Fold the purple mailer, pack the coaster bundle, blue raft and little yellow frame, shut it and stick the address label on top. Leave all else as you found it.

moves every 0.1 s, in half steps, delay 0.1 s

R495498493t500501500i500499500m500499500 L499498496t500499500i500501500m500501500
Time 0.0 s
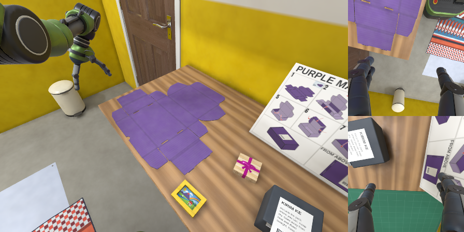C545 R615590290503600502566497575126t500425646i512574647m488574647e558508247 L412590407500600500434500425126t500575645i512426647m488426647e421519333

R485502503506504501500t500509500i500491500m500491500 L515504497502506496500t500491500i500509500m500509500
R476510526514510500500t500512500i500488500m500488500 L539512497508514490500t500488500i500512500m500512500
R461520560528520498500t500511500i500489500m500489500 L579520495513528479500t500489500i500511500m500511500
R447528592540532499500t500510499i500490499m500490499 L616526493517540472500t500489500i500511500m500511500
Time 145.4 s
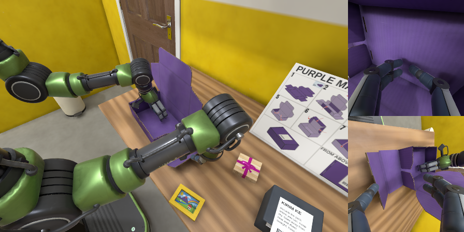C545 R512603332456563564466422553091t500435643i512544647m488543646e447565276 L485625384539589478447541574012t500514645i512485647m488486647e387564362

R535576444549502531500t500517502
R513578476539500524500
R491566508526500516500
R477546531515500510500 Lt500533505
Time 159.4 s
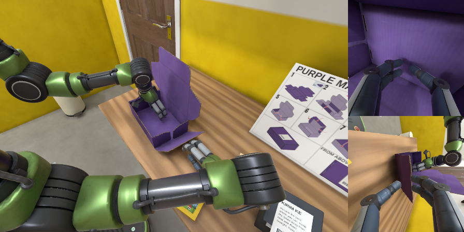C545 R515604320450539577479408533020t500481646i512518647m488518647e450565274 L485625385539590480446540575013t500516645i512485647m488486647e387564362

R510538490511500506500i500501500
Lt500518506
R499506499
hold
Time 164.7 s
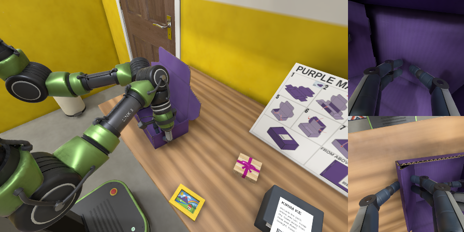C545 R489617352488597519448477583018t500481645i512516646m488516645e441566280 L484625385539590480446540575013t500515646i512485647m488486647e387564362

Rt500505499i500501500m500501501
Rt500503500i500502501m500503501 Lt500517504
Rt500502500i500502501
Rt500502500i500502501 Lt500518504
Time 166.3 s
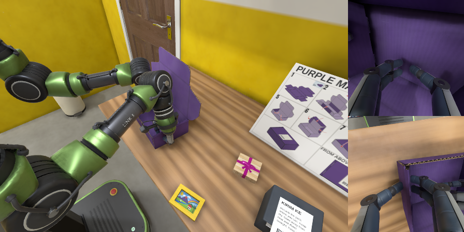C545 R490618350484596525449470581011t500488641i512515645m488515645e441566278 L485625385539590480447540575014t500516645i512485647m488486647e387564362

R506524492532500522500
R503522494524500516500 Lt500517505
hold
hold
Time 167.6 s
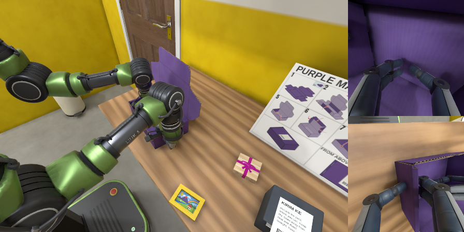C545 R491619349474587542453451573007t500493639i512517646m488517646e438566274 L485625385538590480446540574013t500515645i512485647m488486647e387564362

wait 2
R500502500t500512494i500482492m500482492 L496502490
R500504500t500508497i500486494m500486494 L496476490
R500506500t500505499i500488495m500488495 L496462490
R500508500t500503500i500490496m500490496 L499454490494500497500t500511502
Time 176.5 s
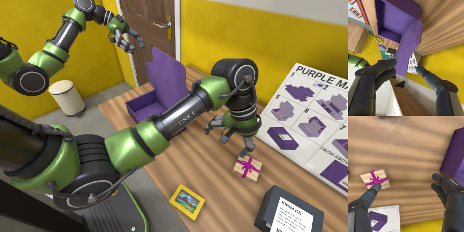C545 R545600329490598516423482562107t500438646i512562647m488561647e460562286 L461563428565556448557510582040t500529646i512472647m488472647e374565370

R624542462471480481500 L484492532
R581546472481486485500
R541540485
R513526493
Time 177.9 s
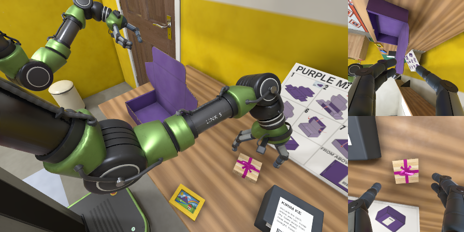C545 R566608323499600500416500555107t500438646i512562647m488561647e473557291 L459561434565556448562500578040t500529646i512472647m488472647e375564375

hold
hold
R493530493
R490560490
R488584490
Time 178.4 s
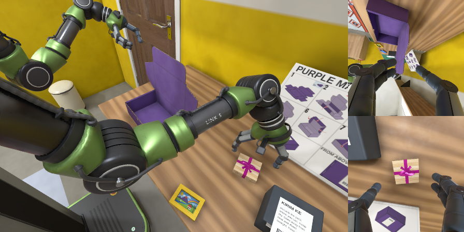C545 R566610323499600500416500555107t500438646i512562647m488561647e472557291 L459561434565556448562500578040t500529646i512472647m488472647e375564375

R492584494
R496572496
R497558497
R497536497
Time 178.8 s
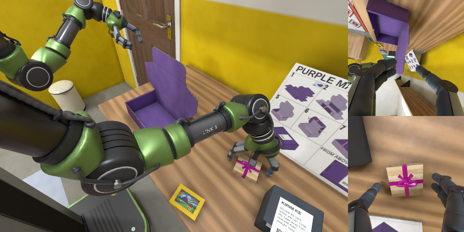C545 R565623322499600500416499555107t500438646i512562647m488561647e472557290 L459561433565556448562500578040t500529646i512472647m488472647e375564375

hold
hold
hold
hold
Rt500505500i500495500m500496500
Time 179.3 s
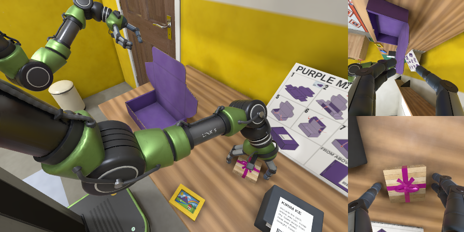C545 R565627322499600500416500555107t500438646i512562647m488561647e472557290 L459561433565556448562500578040t500529646i512472647m488472647e375564375

hold
Ri500495500m500495500
Rt500505500i500495500m500495500
Rt500505500i500495500m500495500
Rt500505500i500495500m500495500
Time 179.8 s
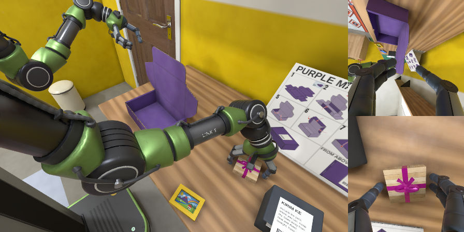C545 R565627322499600500416500555095t500444646i512555647m488556647e472557290 L459561434565556448562500578040t500529646i512472647m488472647e375564375

Rt500505500i500495500m500495500
Rt500505500i500495500m500495500
Rt500505500i500495500m500495500
Rt500505500i500495500m500495500
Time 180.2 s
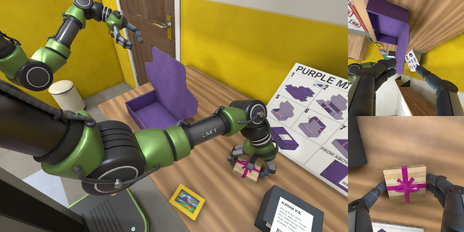C545 R565627322499600500416500555083t500450645i512550646m488550647e472557290 L459561434565556448562500578040t500529646i512472647m488472647e375564375

Rt500505500i500495500m500495500
Rt500505500i500495500m500495500
Rt500505500i500495500m500495500
Rt500502500i500499500m500499500
Rt500506500i500496500m500496500
Rt500511499i500492500m500493500
Rt500512499i500491500m500491500
Rt500512499i500490500m500490500
Ri500489499
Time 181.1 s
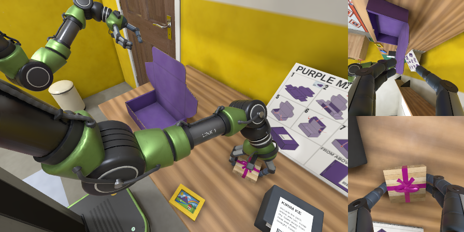C545 R565627322499600500416499555072t500456645i512545646m488545647e472557290 L459561434565556448562500578040t500529646i512472647m488472647e375564375

hold
Rm500490499
hold
R499498499
R499486499
R494468500500498500500
R477442505501490499500
R450420511500480497500
R407418525500466497500
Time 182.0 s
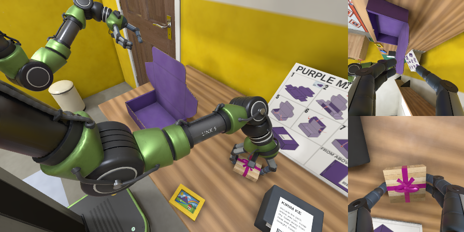C545 R564622322499600500415500553072t500456645i512545646m488545647e471558290 L459561434565556448562500578040t500529646i512472647m488472647e375564375

R369426536500456497500
R342440546501450499500
R329452549501450499500
R327460554501450499500
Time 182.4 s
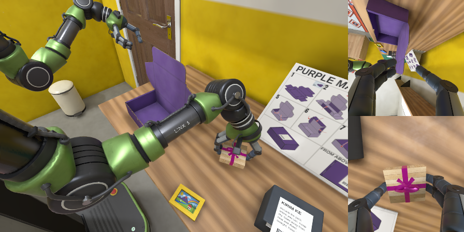C545 R547610328502600500406501534072t500456645i512545646m488545646e455563284 L459561433565556448562500578040t500529646i512472647m488472647e375564375

R327468559501450499500 L499500499
R336472568501452501500
R342476578501452501500
R355482591501454501500
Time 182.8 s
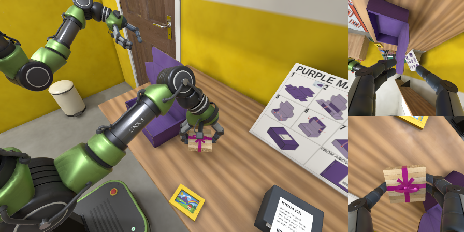C545 R520604337503600501400503508072t500456645i512545646m488545646e440566275 L459561434565556448562500578040t500529646i512472647m488472647e375564375

R363486605501454501500
R373492618500454500500
R378496630499454501500
R383500639497452503500
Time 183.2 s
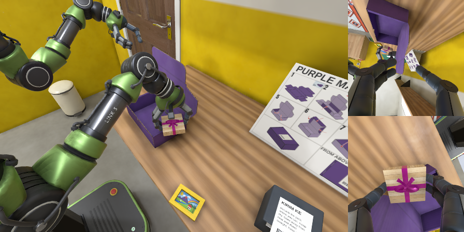C545 R498600353503600502402503482072t500456645i512545646m488545646e437566273 L459561434565556448562500578040t500529646i512472647m488472647e375564375

R389500647498452504500
R396502649498454504500
R407502643498456504500
R426504620498464504500
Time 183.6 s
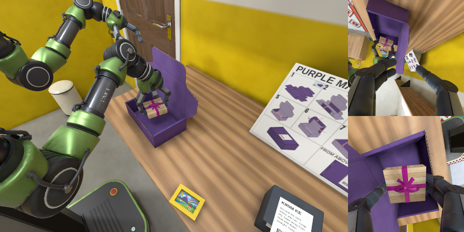C545 R480600376502600501410502457072t500456645i512545646m488545646e440565285 L459561434565556448562500578040t500529646i512472647m488472647e375564375

R445502591500472503500
R469502554
R485500525501492501500
R496500507
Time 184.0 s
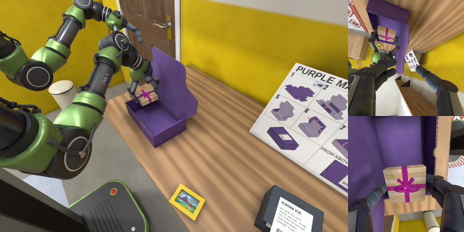C545 R470601393501600499418500442072t500456645i512545646m488545646e441562298 L458561434565556448562500578040t500529646i512472647m488472647e375564375

hold
R497502497501500501500
hold
hold
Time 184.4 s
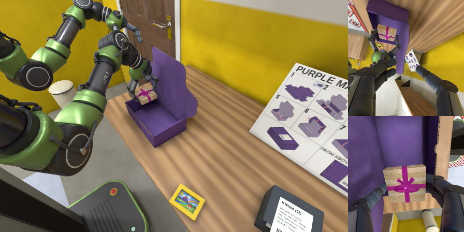C545 R469601394500600500419500441072t500456645i512545646m488545646e441562298 L459561434565556448562500578040t500529646i512472647m488472647e375564375

R499532496
R499562496
R500590494
R499596496
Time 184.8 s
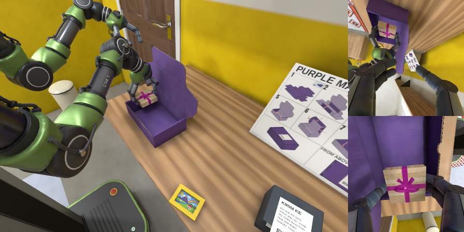C545 R469606394499600500419499441072t500456645i512545646m488545646e441562298 L458561434565556448562500578040t500529646i512472647m488472647e375564375

R499588496
R499574496
R499560496
R499550496
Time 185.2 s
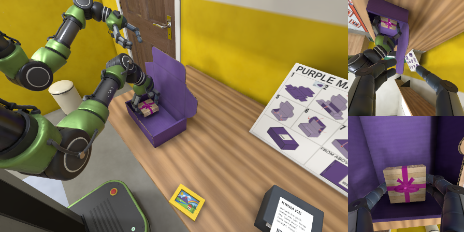C545 R469620394499600500419499441072t500456645i512545646m488545646e440563297 L459561434565556448562500578040t500529646i512472647m488472647e375564375

R499532496
hold
R499506499
hold
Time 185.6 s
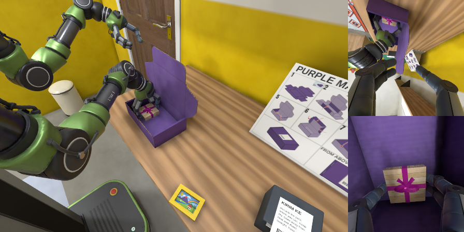C545 R469625394499600500419499441072t500456645i512545646m488545646e440563297 L459561434565556448562500578040t500529646i512472647m488472647e375564375

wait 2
Rt500506500i500495500m500495500
Rt500499500i500500501m500500501
Rt500498500i500502500m500502500
Rt500497500i500503500m500503500
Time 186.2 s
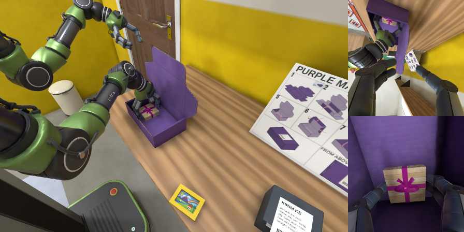C545 R469626394499600500419500441074t500454645i512546647m488546647e440563297 L459561434565556448562500578040t500529646i512472647m488472647e375564375

Rt500497500i500504500m500504500
Rt500494500i500505500m500505500
Rt500495500
Ri500502500m500502500
Rt500499500
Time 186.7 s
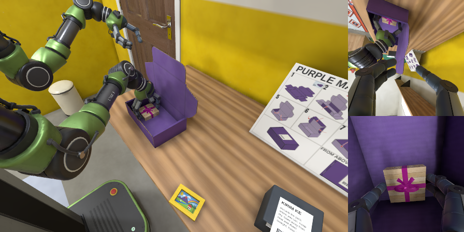C545 R469626394499600500419500441085t500449645i512551647m488550647e440563297 L458561434565556448562500578040t500529646i512472647m488472647e375564375

hold
R499494496
R499480496
R500460497
R500438497
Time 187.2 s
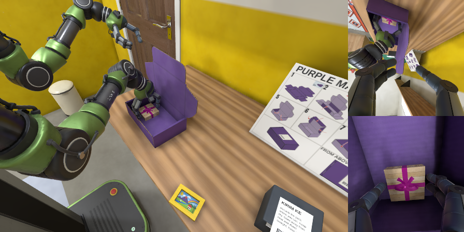C545 R469624394500600500419500441086t500448645i512551647m488551647e440563296 L459561434565556448562500578040t500529646i512472647m488472647e375564375

R500424497
R499414496
R503414483500510500500
R512416461503530500500
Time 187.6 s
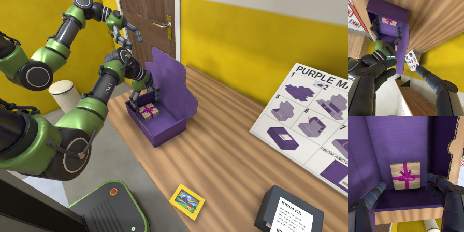C545 R469612394500600500419500441086t500448645i512551647m488551647e440563296 L459561434565556448562500578040t500529646i512472647m488472647e375564375

R527430424503554500500
R547448387504576502500
R563470360504588502500
R576488345504590504500
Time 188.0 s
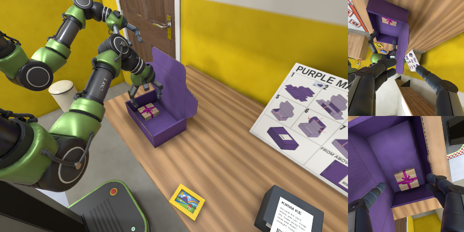C545 R474600382499600503405500468086t500448645i512551647m488551647e440564292 L458561434565556448562500578040t500529646i512472647m488472647e375564375

R583500341504588504500
R586506341504586504500
R587512342503584503500
R587516342503584503500
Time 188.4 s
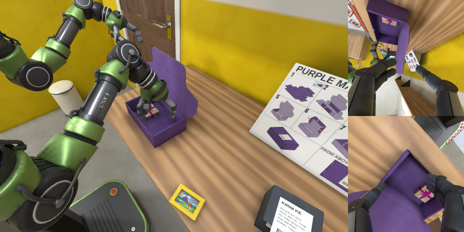C545 R488600357499600507401498516086t500448645i512551647m488551647e439566278 L459561434565556448562500578040t500529646i512472647m488472647e375564375

R587518342501582501500
R587520342501582501500
R587520342501582501500
R587522342503582503500
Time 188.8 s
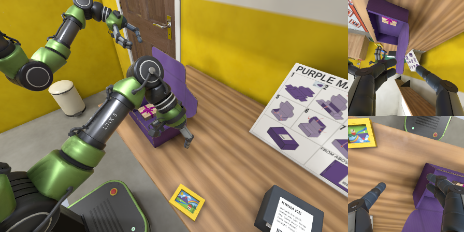C545 R502602333500600509419495558086t500448645i512551647m488551647e435566270 L459561434565556448562500578040t500529646i512472647m488472647e375564375

R589522344503582503500
R590524342503580503500
R590524342501580501500
R590526342500582503500
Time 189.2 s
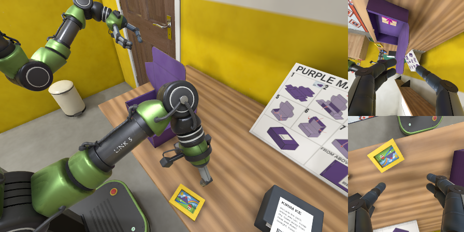C545 R516605308502599511452491587086t500448645i512551647m488551647e433566270 L459561434565556448562500578040t500529646i512472647m488472647e375564375

R589528344500584503500
R590530345500588506500
R589536349500590508500
R589544355498592510500
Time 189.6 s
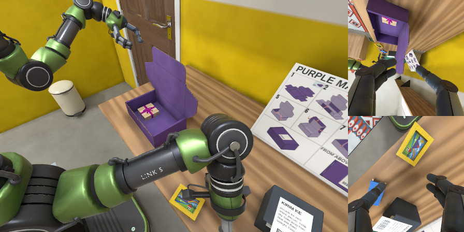C545 R531609284504599511497489599086t500448645i512551647m488551647e441566273 L459561434565556448562500578040t500529646i512472647m488472647e375564375

R572544379497576511500
R550538416498550507500
R525526454
hold
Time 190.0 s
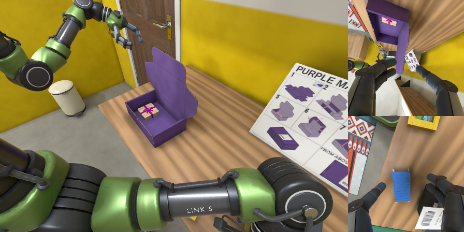C545 R542616266503600509536491593086t500448645i512551647m488551647e458564273 L459561433565556449562500578040t500529646i512472647m488472647e375564375

hold
hold
hold
hold
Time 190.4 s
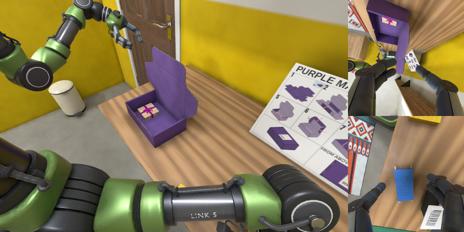C545 R543617265503600509538491592086t500448645i512551647m488551647e459563273 L459561433565556448562500578040t500529646i512472647m488472647e375564375

hold
hold
R500524494490504504500t500505500i500495500m500496500
R503548492481508507500
R504560493483508508500t500505500m500496500
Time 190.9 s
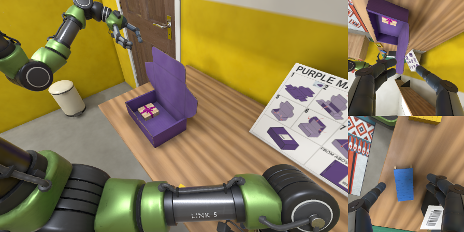C545 R543617264503600508538492592085t500448645i512551647m488551647e460563273 L459561433565556448562500578040t500529646i512472647m488472647e375564375

R506556494t500501500i500499500m500500499
R503536497t500505500i500497500m500497500
Rt500501500i500498500
Rt500504500i500497500m500497500
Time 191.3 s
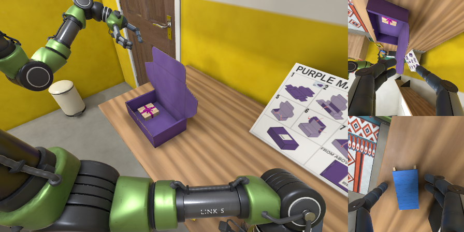C545 R544626263499600500541500591077t500453645i512547647m488547646e464562273 L459561434565556448562500578040t500529646i512472647m488472647e375564375

Rt500499500i500499500m500499500
hold
hold
Rt500505500i500495500m500495500
Rt500505500
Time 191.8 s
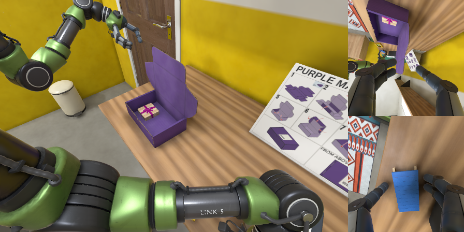C545 R544627263499600500541500591073t500454645i512545647m488545647e464562273 L459561433565556448562500578040t500529646i512472647m488472647e375564375

Rt500505500i500495500m500495500
Rt500505500i500495500m500495500
Rt500505500i500495500m500495500
Rt500505500i500495500m500495500
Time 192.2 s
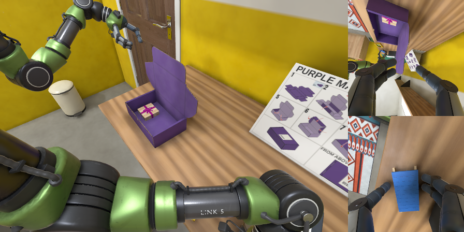C545 R544627263499600500541500591063t500459645i512539647m488540647e464562274 L459561433565556448562500578040t500529646i512472647m488472647e375564375

Rt500505500i500495500m500495500
Rt500505500i500495500m500495500
Rt500505500i500495500m500495500
Rt500505500i500495500m500495500
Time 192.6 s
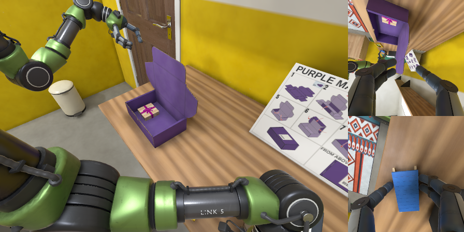C545 R544627263499600500541500591052t500465645i512534647m488534647e464562274 L459561433565556448562500578040t500529646i512472647m488472647e375564375

Rt500505500i500495500m500495500
Rt500505500i500495500m500495500
Rt500501500i500494500m500495500
Rt500502499i500498499m500498499
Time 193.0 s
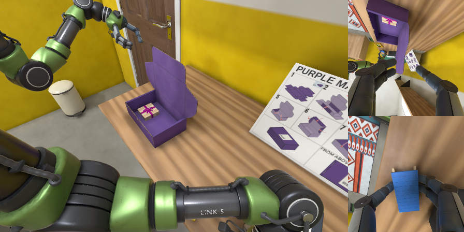C545 R544627263499600500541500591042t500470646i512529647m488530647e464562274 L459561433565556448562500578040t500529646i512472647m488472647e375564375

Rt500507498i500495499m500496499
Rt500512497i500494498m500494498
Rt500512497i500492498m500492498
Ri500491498m500491498
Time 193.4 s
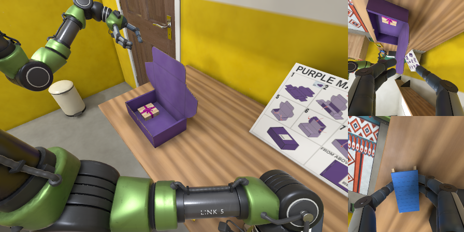C545 R544627263499600500541500591040t500472645i512528647m488529647e464562274 L459561433565556448562500578040t500529646i512472647m488472647e375564375

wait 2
R493488501
R486474505500496500500
R463460519500478500500
R438452537501456501500
